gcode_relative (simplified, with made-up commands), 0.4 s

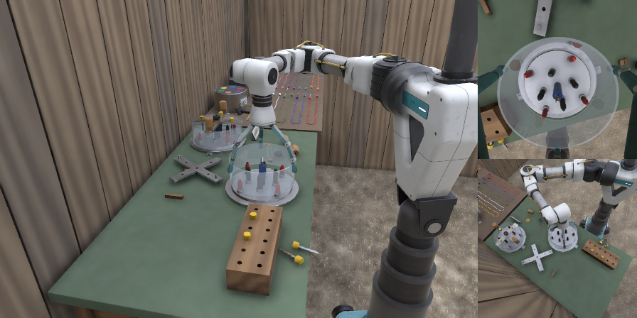R 396 -264 94, 0 0 -100, -90 -44 0, 175, tips 0 -114 187, 98 56 187, -97 56 188. Base. Camera 489 738 625, -2 -89 -45, -100 3 -2

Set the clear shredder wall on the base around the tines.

G91 G1 X0.6 Y-0.2 Z-4.3
